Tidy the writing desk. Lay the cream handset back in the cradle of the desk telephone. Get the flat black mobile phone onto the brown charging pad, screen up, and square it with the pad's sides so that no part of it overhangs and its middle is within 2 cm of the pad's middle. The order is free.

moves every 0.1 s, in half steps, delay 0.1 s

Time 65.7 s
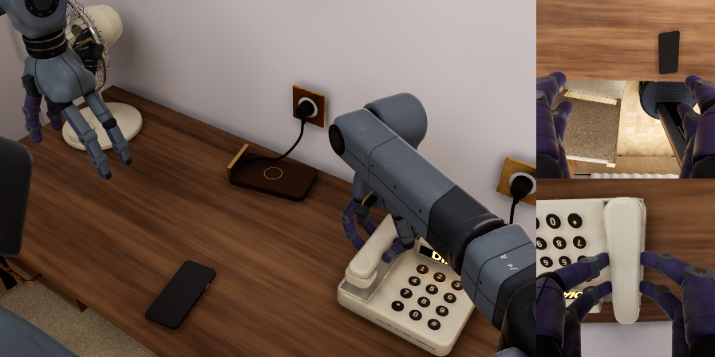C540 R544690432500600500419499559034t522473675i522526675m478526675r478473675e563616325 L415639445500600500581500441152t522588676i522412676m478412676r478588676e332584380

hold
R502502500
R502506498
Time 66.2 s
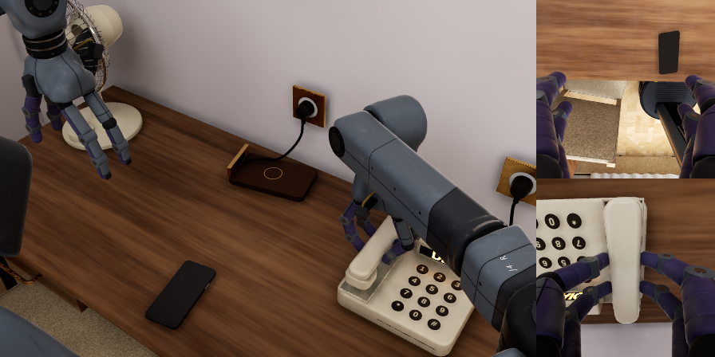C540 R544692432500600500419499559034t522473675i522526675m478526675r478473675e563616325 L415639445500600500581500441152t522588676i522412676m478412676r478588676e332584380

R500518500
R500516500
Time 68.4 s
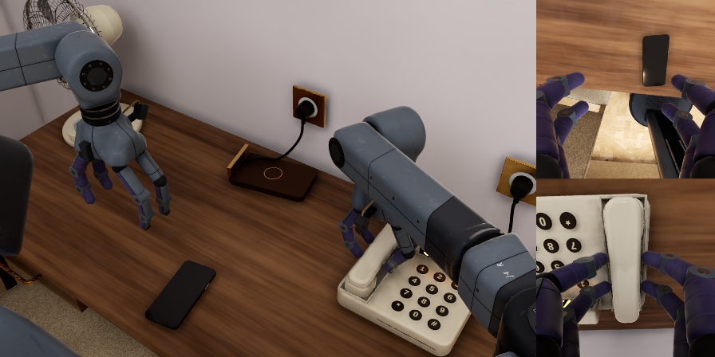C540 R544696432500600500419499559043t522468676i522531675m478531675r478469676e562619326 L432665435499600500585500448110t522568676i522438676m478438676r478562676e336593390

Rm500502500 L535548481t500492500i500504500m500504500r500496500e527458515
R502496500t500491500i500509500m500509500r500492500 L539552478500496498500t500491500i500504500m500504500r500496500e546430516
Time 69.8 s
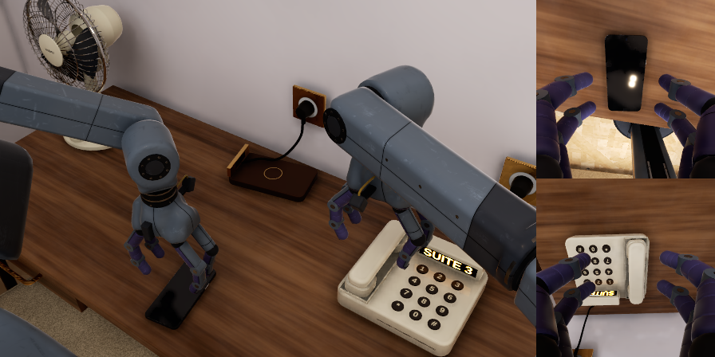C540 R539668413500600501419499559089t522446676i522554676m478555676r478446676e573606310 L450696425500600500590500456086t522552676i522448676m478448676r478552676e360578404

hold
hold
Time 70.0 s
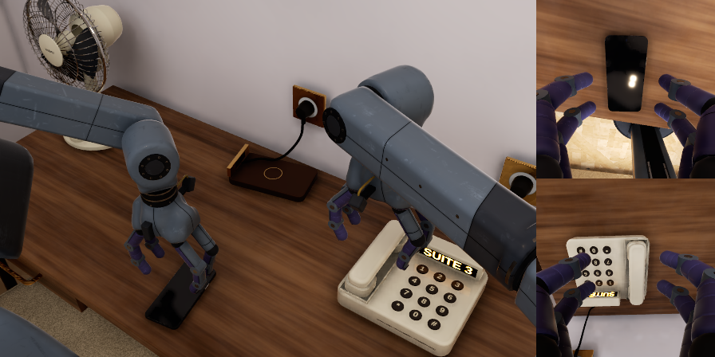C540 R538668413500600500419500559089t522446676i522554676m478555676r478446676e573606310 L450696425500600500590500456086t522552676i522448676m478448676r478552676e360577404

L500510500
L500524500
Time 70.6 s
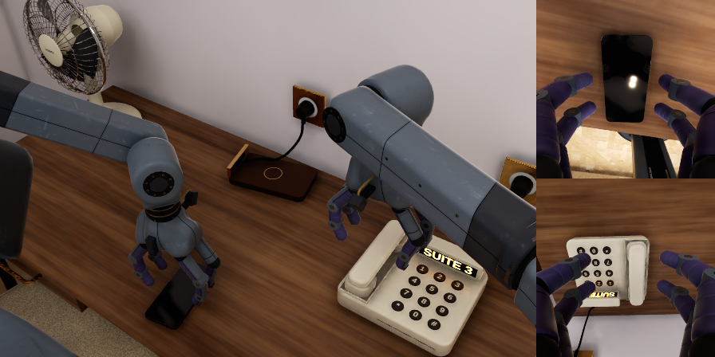C540 R538668413500600500419500559089t522446676i522554676m478555676r478446676e573606310 L450706425500600500590500456086t522552676i522448676m478448676r478552676e365579407

L500524500t500488500i500512500m500512500r500488500
L498512500t500488500i500512500m500512500r500488500
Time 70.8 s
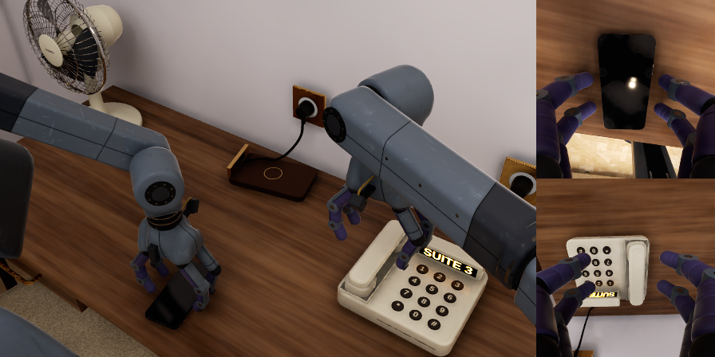C540 R538668413500600500419500559089t522446676i522554676m478555676r478446676e573606310 L450710425500600500590500456082t522550676i522449676m478449676r478551676e367580409

L500504500t500488500i500512500m500512500r500488500
Lt500499500i500502500m500502500r500498500
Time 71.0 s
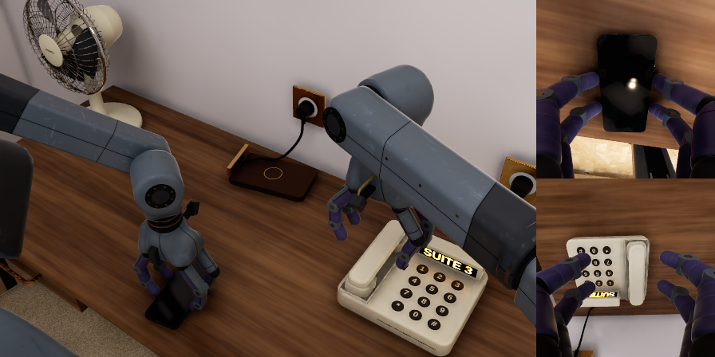C540 R538668413500600500419500559089t522446676i522554676m478555676r478446676e573606310 L450711425500600500590500456067t522543676i522457676m478457676r478543676e367580409

Lt500494499i500508499m500508499r500493499
hold
hold
Lt500495499
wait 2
L498500500
hold
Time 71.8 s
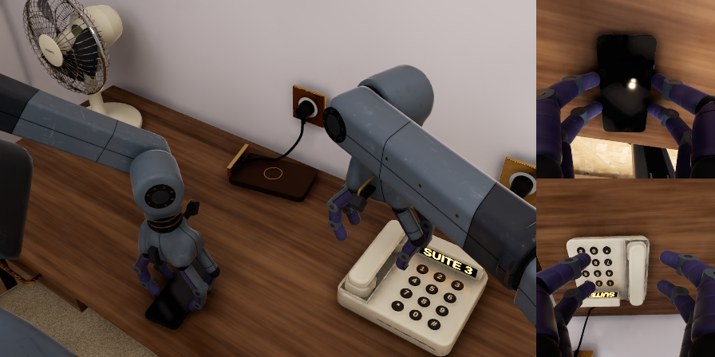C540 R538668413500600500419500559089t522446676i522554676m478555676r478446676e573606310 L450711425500600500590500456066t522542676i522457676m478457676r478542676e367580409

L500498498
hold
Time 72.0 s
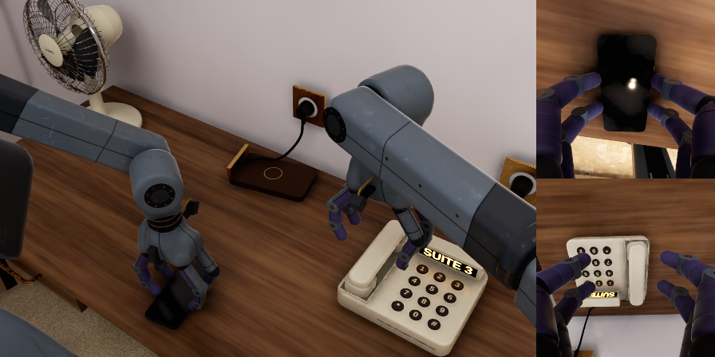C540 R538668413500600500419500559089t522446676i522554676m478555676r478446676e573606310 L450710425500600500590500456063t522541676i522459676m478459676r478541676e367580409

Lt500494499i500508499m500509499r500492499
L500502500t500494499i500509499m500509499r500491499
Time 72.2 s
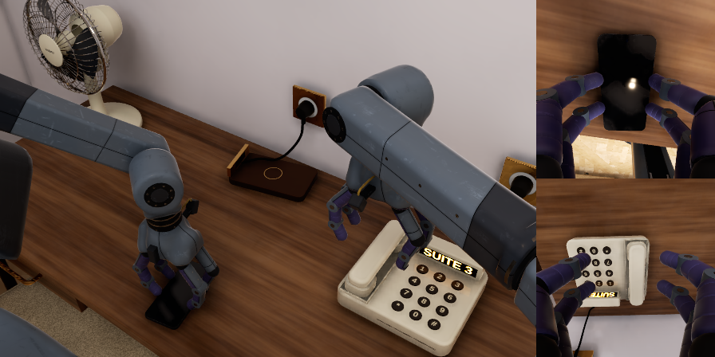C540 R538668413500600500419500559089t522446676i522554676m478555676r478446676e573606310 L450710425500600500590500456057t522538675i522462675m478461675r478538675e367580409

Lt500493499i500510499m500510499r500490499
Li500511498m500511498r500489498
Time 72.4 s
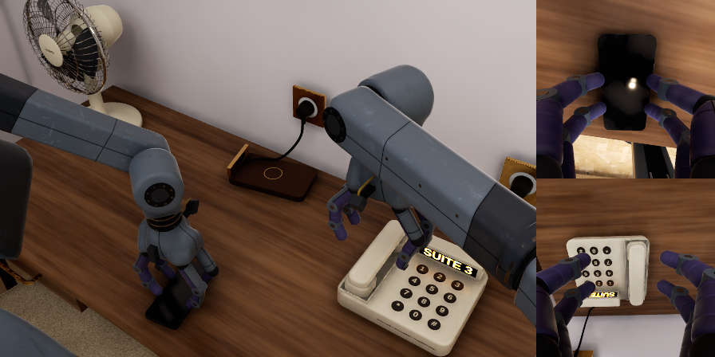C540 R538668413500600500419500559089t522446676i522554676m478555676r478446676e573606310 L450710425500600500590500456052t522534675i522463675m478463675r478537675e367580409

Lt500494499i500512498m500512498r500487498
Li500513497m500513497r500486497
Lt500492498i500514497m500515497r500485497
L500500500i500516496m500516496r500483496
L500494500t500491498i500517496m500517496r500482496
L500480500t500490498i500518496m500518496r500481496
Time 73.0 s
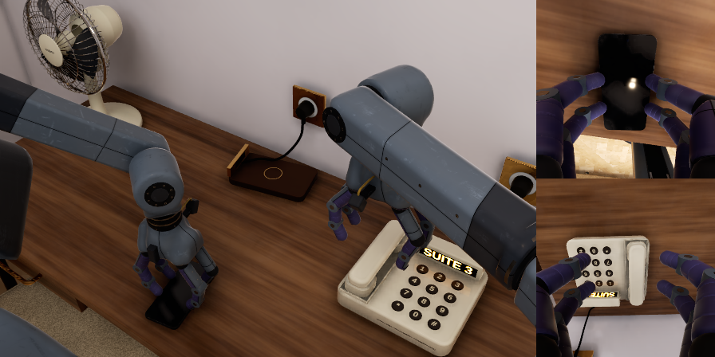C540 R538668413500600500419500559089t522446676i522554676m478555676r478446676e573606310 L450710425500600500590500456051t522534675i522464675m478463675r478537675e367580409

L498466502500498500500t500489497i500519495m500520495r500479495
L493454507500494500500t500488497i500520495m500521495r500478495
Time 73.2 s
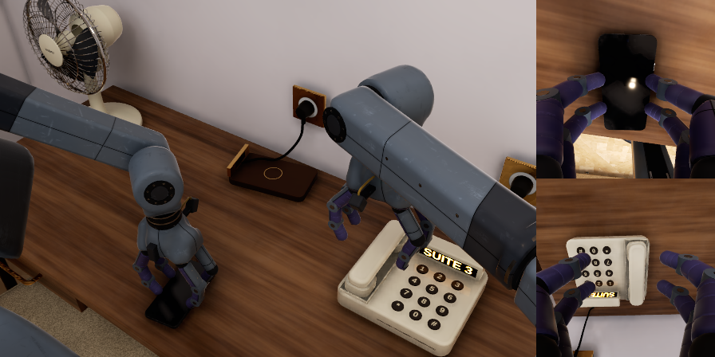C540 R538668413500600500419500559089t522446676i522554676m478555676r478446676e573606310 L450708425500600500590500456051t522534675i522464675m478464675r478538676e366580408

L489448516500492500500t500486496i500522494m500522494r500476494
L486450523500488500500i500523494m500523494r500475493
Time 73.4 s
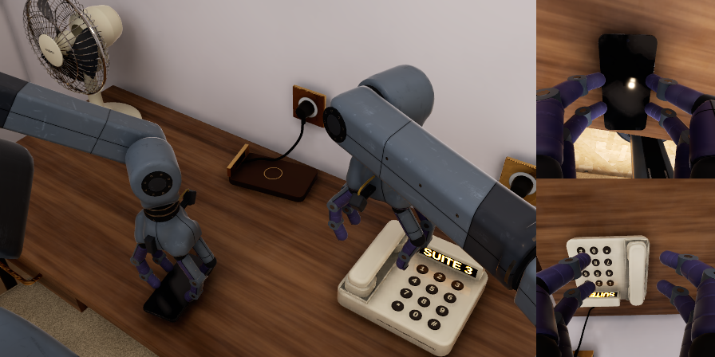C540 R538668413500600500419500559089t522446676i522554676m478555676r478446676e573606310 L449703426500600500591500458051t522534675i522464675m478464675r478538676e363579406

L483458528500484502500t500485496i500524493m500524493r500474493
L484470525500486502500t500484495i500525492m500525492r500473492
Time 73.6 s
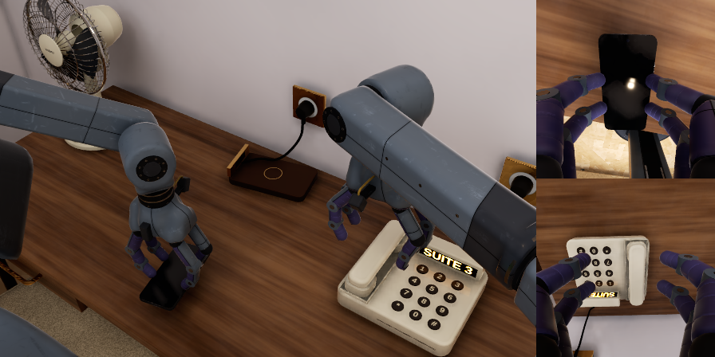C540 R538668413500600500419500559089t522446676i522554676m478555676r478446676e573606310 L448698428501600500592499462051t522534675i522464675m478464676r478538676e359579404

L489482518500492500500t500483495i500526492m500527492r500471492
L495492507500496500500t500482495i500528492r500470491
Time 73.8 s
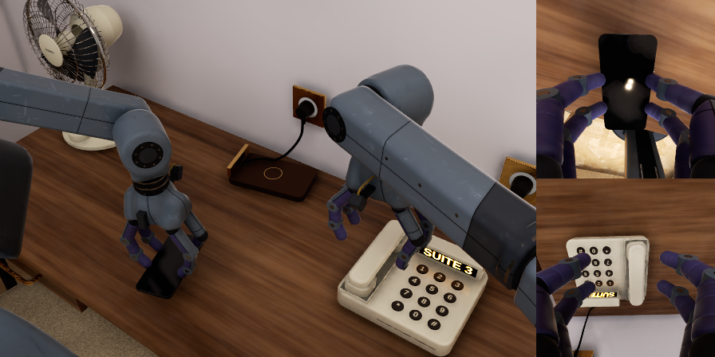C540 R538668413500600500419500559089t522446676i522554676m478555676r478446676e573606310 L446694431500600500594500467051t522534675i522464675m478464676r478538676e357579402

L498498500t500481494i500529491m500529491r500469490
Lt500480494i500530490m500530490r500468490
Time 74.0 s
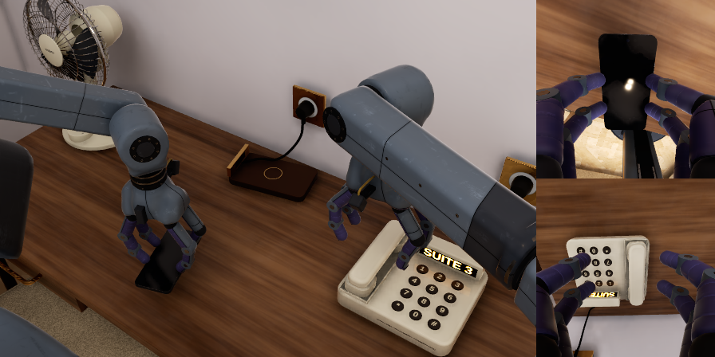C540 R538668413500600500419500559089t522446676i522554676m478555676r478446676e573606310 L446693432501600500595499469051t522534675i522464675m478464676r478538676e356579402

Li500531490m500531490r500467490
Lt500479493i500533489m500533489r500466489
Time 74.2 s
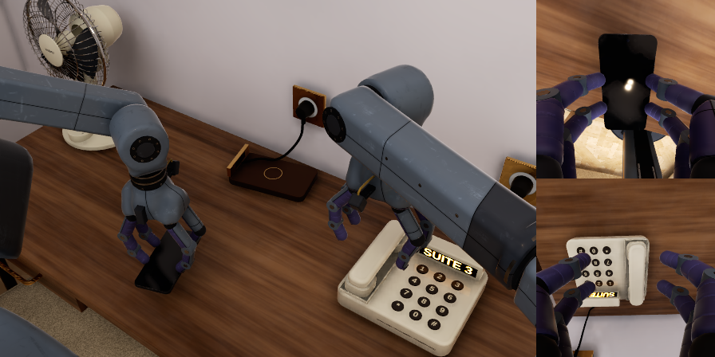C540 R538668413500600500419500559089t522446676i522554676m478555676r478446676e573606310 L445693432500600500595500469051t522534675i522464675m478464676r478538676e356579402

L498498500t500478493i500534488m500534488r500464488
L496498503500498500500
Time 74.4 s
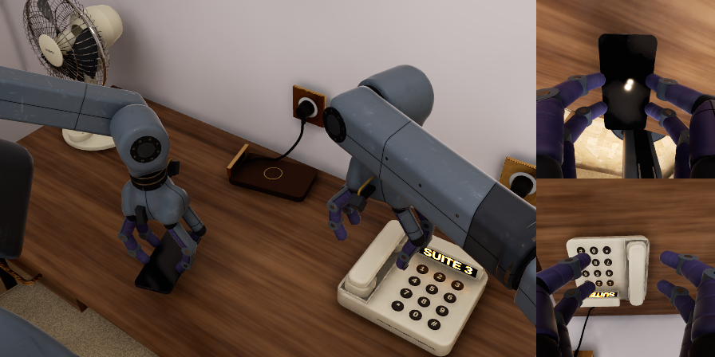C540 R538668413500600500419500559089t522446676i522554676m478555676r478446676e573606310 L445693432500600500595500469051t522534675i522464675m478464676r478538676e356579402

L495496507t500476492i500536487m500536487r500462487
L492494510500496500500t500475492i500537487m500537487r500461486
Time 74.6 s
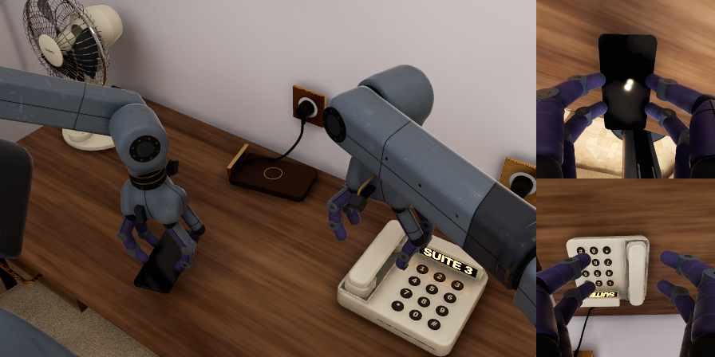C540 R538668413500600500419500559089t522446676i522554676m478555676r478446676e573606310 L445693433500600500595500470051t522534675i522464675m478464676r478538676e356579402

L488492514500494500500t500475491i500538486m500538486r500460485
L485490517500492500500t500474491i500539485m500539485r500459485
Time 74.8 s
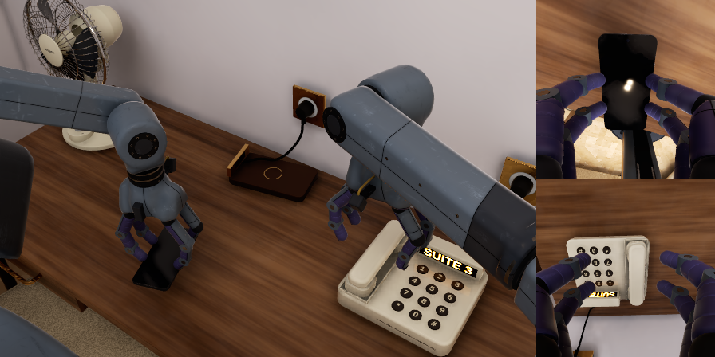C540 R538668413500600500419500559089t522446676i522554676m478555676r478446676e573606310 L444693434500600500596500471051t522534675i522464676m478464676r478538676e355579401

L481490520500490500500t500473490i500540484m500540484r500458484
L478490523500488502500t500472490i500541483m500542483r500457483
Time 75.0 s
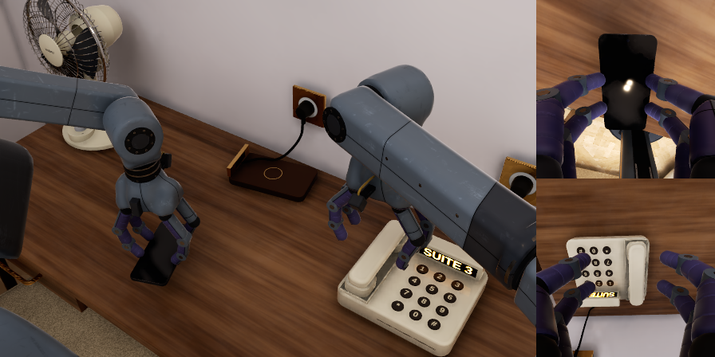C540 R538668413500600500419500559089t522446676i522554676m478555676r478446676e573606310 L442692436500600500597500474051t522534675i522464676m478464676r478538676e353580401

L476488525500488502500i500543483m500543483r500456483
L473488528500486500500t500471489i500544482m500544482r500455482
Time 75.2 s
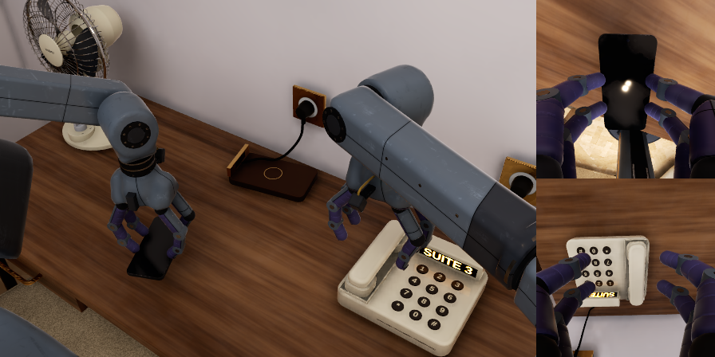C540 R538668413500600500419500559089t522446676i522554676m478555676r478446676e573606310 L439691439500600500598500479051t522534675i522464675m478464676r478538676e352580400

L469488528500484500500t500470488i500545481m500545481r500453480e474518491
L467488529500484500500e474522491
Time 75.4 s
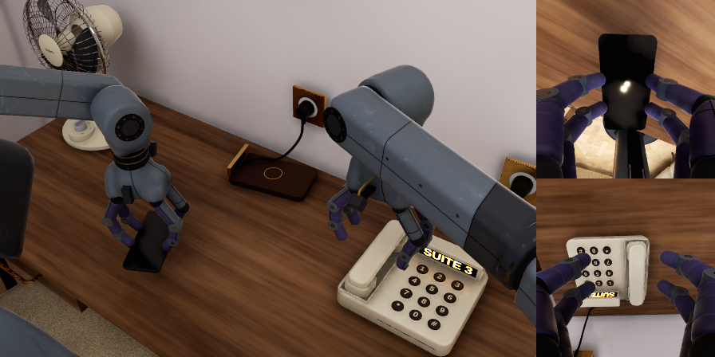C540 R538668413500600500419500559089t522446676i522554676m478555676r478446676e573606310 L436690442500600500599500485051t522534675i522464676m478464676r478538676e350581398

L465490531500482500500e476526490
L466492527500480502500e474536491
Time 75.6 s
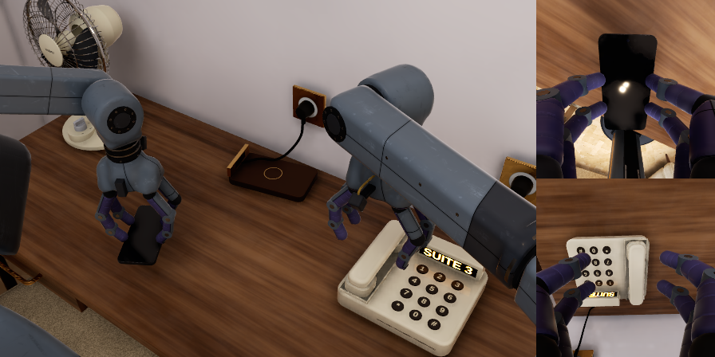C540 R538668413500600500419500559089t522446676i522554676m478555676r478446676e573606310 L433688445501600500600499491051t522534675i522464676m478464676r478538676e346584397

L472494522500482502500e474544493
L477496519500484502500e477546494
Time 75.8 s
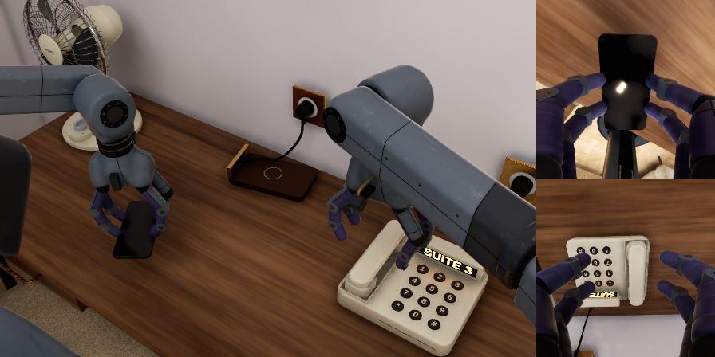C540 R538668413500600500419500559089t522446676i522554676m478555676r478446676e573606310 L429688448500600500600500499051t522534675i522464676m478464676r478538676e343588396

L483500516500488500500e479552496
L486500513500490500500e481558497
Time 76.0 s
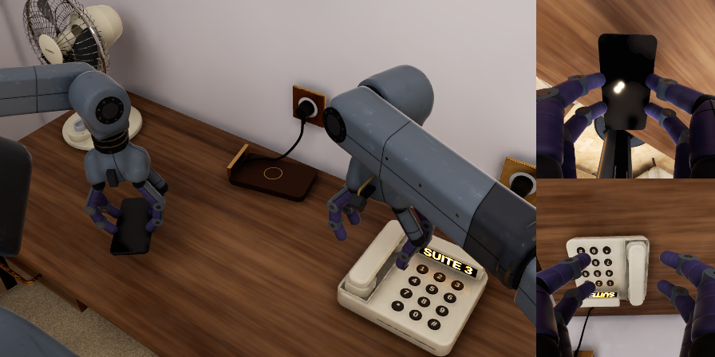C540 R538668413500600500419500559089t522446676i522554676m478555676r478446676e573606310 L427688450500600500600500504051t522534675i522464676m478464676r478538676e340593395

L489500508500490502500e485558499
L493500505500492502500e489556498
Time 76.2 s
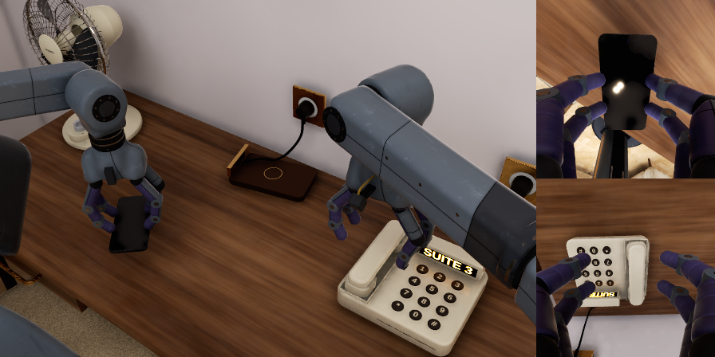C540 R538668413500600500419500559089t522446676i522554676m478555676r478446676e573606310 L425688452501600500600499508051t522534675i522464676m478464676r478538676e338600395

L494502503500494502500e491556498
L496500503500496500500e493546497
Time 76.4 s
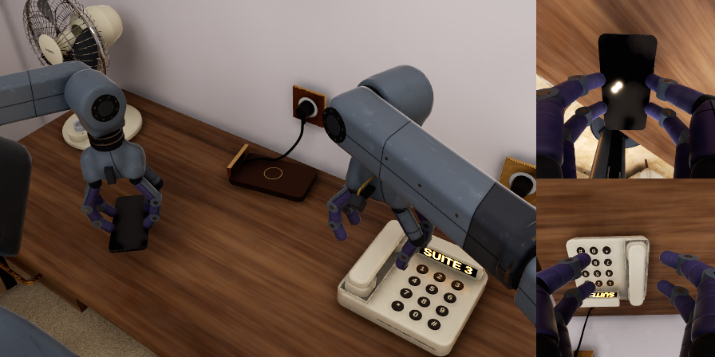C540 R538668413500600500419500559089t522446676i522554676m478555676r478446676e573606310 L425688452500600500599500511051t522534675i522464676m478464676r478538676e337606395

L496500503500496500500
L497502505500496502500
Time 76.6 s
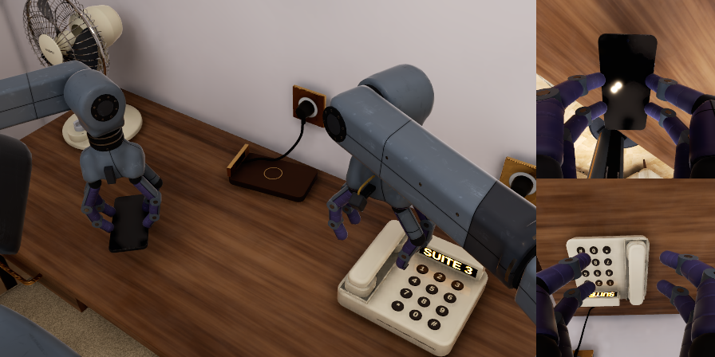C540 R538668413500600500419500559089t522446676i522554676m478555676r478446676e573606310 L424688453501600500599499512051t522534675i522464676m478464676r478538676e336612395

L499504504500494502500
L499502504500494500500
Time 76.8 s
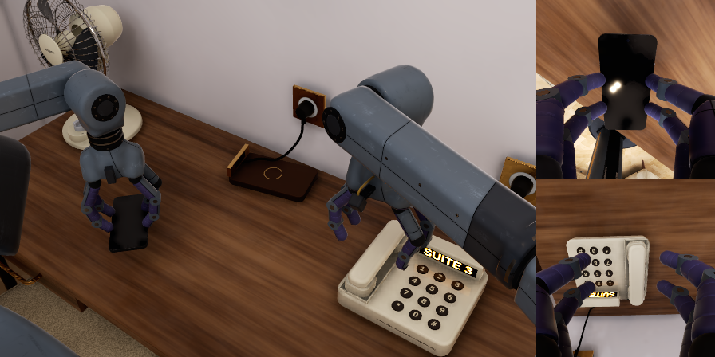C540 R538668413500600500419500559089t522446676i522554676m478555676r478446676e573606310 L424689453500600500599500514051t522534675i522464676m478464676r478538676e336615395

Re498500500 L499502504500494500500e500498502
L503504504500492500500e501508504
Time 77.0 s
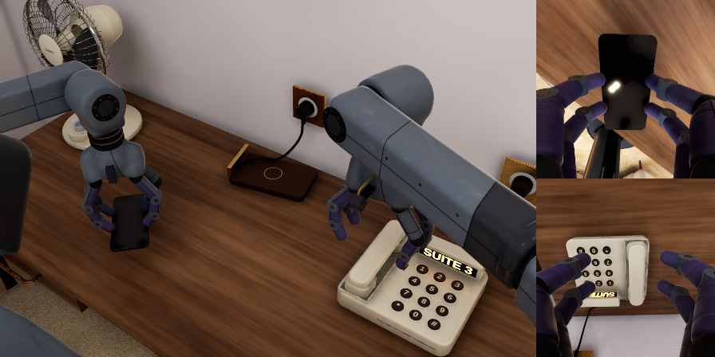C540 R538668413500600500419500559089t522446676i522554676m478555676r478446676e573606310 L424689454500600500599500517051t522534675i522464676m478464676r478538676e336616395

L507504507502492500500e505514507
L509506504500494500500e505514507
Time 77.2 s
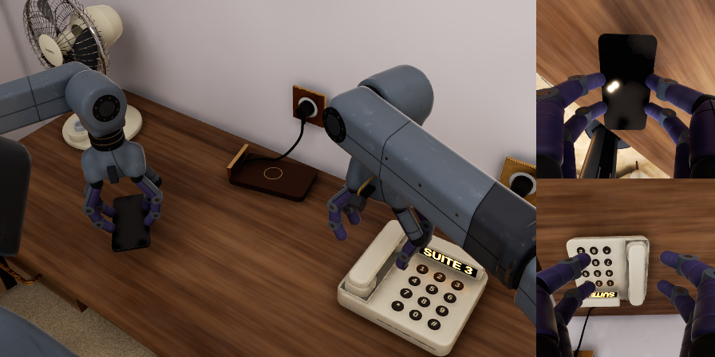C540 R538668413500600500419500559089t522446676i522554676m478555676r478446676e573606310 L424690455500600500598500520051t522534675i522464676m478464676r478538676e337617395

L511506504500494500500e505512507
L513504504500494500500e510514510
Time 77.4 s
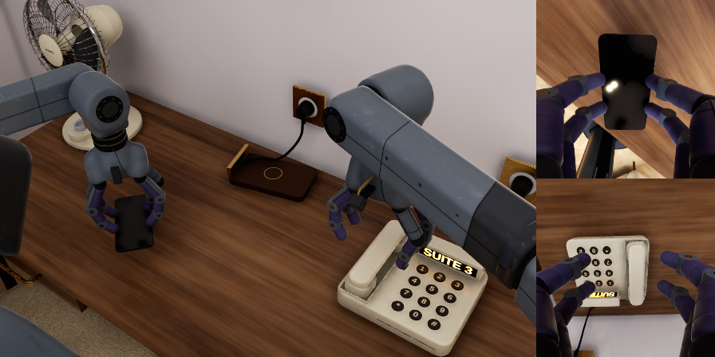C540 R538668413500600500419500559089t522446676i522554676m478555676r478446676e573606310 L425691455500600500598500522051t522534675i522464676m478464676r478538676e337619396

L517504503500494500500e510514510
L521504504e512516512
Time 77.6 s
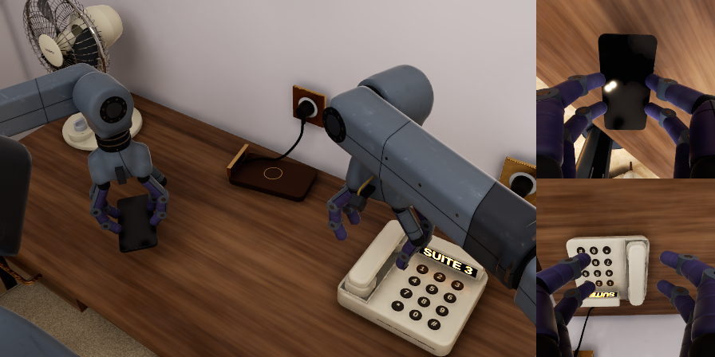C540 R538668413500600500419500559089t522446676i522554676m478555676r478446676e573606310 L427691456500600500597500524051t522534675i522464676m478464676r478538676e338620397

L523504504502498500500e515514513
L527504501500496500500e517516515
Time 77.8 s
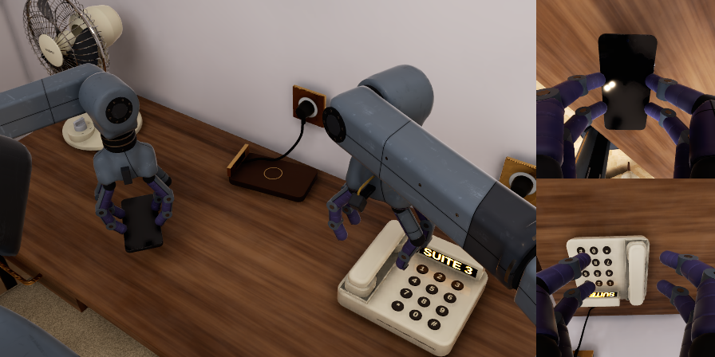C540 R538668413500600500419500559089t522446676i522554676m478555676r478446676e573606310 L429692456500600500597500525051t522534675i522464676m478464676r478538676e340622398

L529500503e519514517
L531498502e519510517
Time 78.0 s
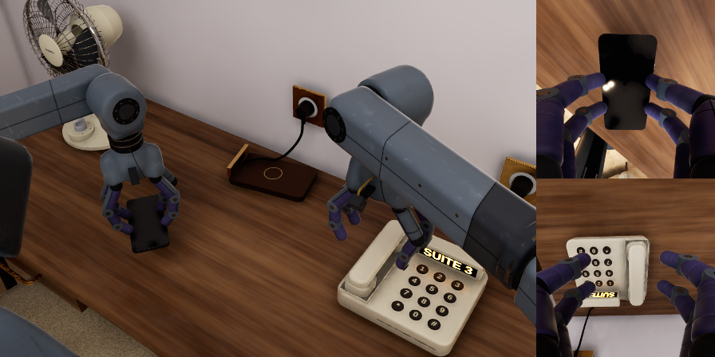C540 R538668413500600500419500559089t522446676i522554676m478555676r478446676e573606310 L432693456500600500596500527051t522534675i522464676m478464676r478538676e342624400

L531498502e521512516
L533496502e522506518
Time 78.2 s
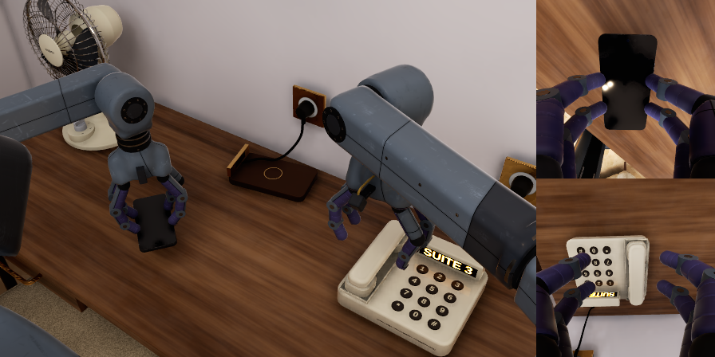C540 R538668413500600500419500559089t522446676i522554676m478555676r478446676e573606310 L436693457500600500596500527051t522534675i522464676m478464676r478538676e344625402

L533494502e522502518
L533492504e521504516
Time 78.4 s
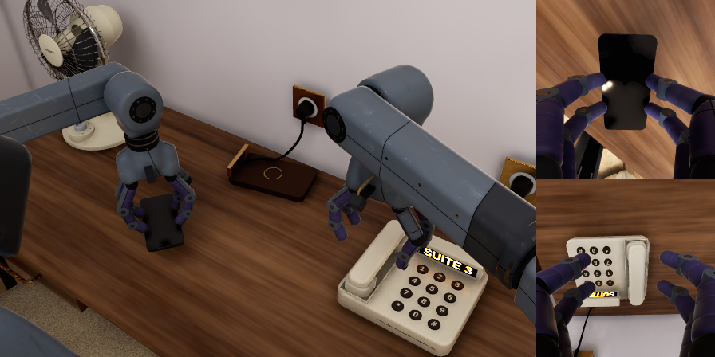C540 R538668413500600500419500559089t522446676i522554676m478555676r478446676e573606310 L439692457500600500596500527051t522534675i522464676m478464676r478538676e347626404

L533492502e523506516
L531490502502502500500e521498516
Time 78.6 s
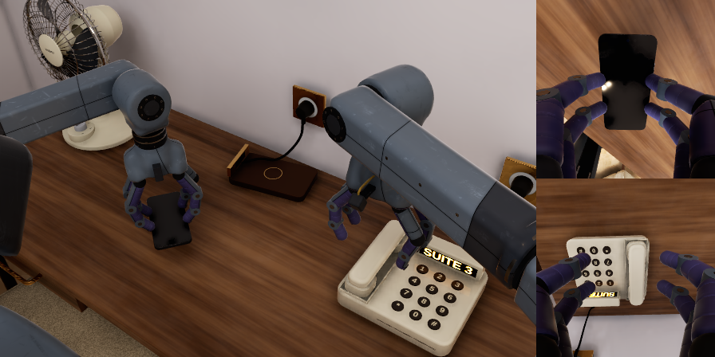C540 R538668413500600500419500559089t522446676i522554676m478555676r478446676e573606310 L443692457500600500596500527051t522534675i522464676m478464676r478538676e350626406

L529490503e521496516
L529486503e521500514
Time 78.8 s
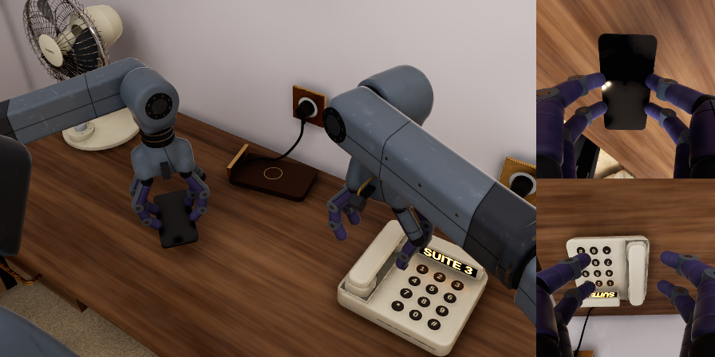C540 R538668413500600500419500559089t522446676i522554676m478555676r478446676e573606310 L446691458500600500597500526051t522534675i522464676m478464676r478538676e352626408

L527488501500502500500e521494514
L523488504e519494513
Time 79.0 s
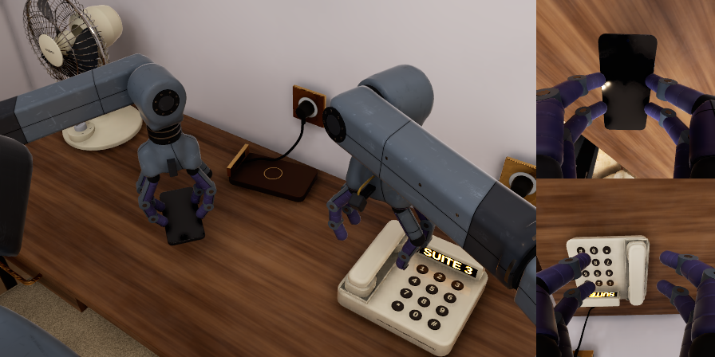C540 R538668413500600500419500559089t522446676i522554676m478555676r478446676e573606310 L450689458500600500597500526051t522534675i522464676m478464676r478538676e355626409

L523486504e516494511
L521488502e514494510
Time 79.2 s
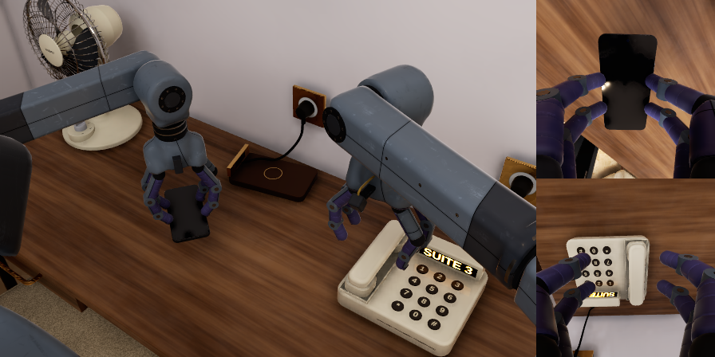C540 R538668413500600500419500559089t522446676i522554676m478555676r478446676e573606310 L452688459500600500597500525051t522534675i522464676m478464676r478538676e357626411

L519486503500502498500e512494508
L517488503e512492508
